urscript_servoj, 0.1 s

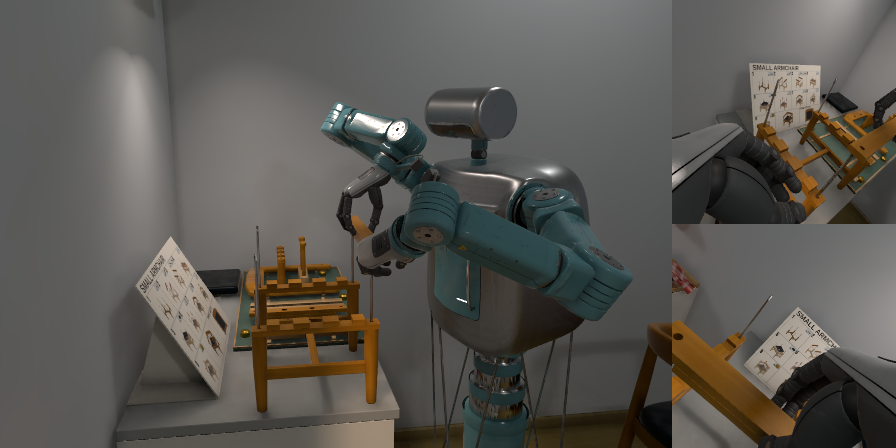R joints 134 9 -88 114 90 -99 116, 397 13 1111, 0 2 -100, 97 -23 0, 24, tips 15 27 124, 23 66 126, 7 66 125. L joints 79 62 -44 83 126 -95 20, 457 286 1110, -58 -58 -57, -80 54 25, 8, tips 15 -35 124, 24 -58 125, 6 -59 125. Torso joints 256. Base. Camera 867 1101 1387, -34 -91 -22, -93 36 -1
servoj([2.3330, 0.1531, -1.5422, 1.9829, 1.5739, -1.7259, 2.0327]) # right
rq_move(190) # right
set_thumb([0.015, 0.027, 0.124]) # right
set_index([0.023, 0.066, 0.126]) # right
set_middle([0.007, 0.066, 0.125]) # right
servoj([1.3871, 1.0860, -0.7625, 1.4488, 2.2062, -1.6549, 0.3419]) # left
rq_move(234) # left
set_thumb([0.015, -0.035, 0.124]) # left
set_index([0.024, -0.058, 0.125]) # left
set_middle([0.006, -0.059, 0.125]) # left
set_torso([0.256])
set_base([0.000, 0.000, 0.0000])

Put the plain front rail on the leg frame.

servoj([2.3223, 0.1509, -1.5520, 1.9934, 1.5626, -1.7197, 2.0452]) # right
rq_move(229) # right
set_thumb([0.016, 0.049, 0.117]) # right
set_index([0.022, 0.055, 0.122]) # right
set_middle([0.006, 0.056, 0.121]) # right
rq_move(235) # left
set_thumb([0.015, -0.035, 0.125]) # left
set_base([0.000, 0.000, -0.0001])
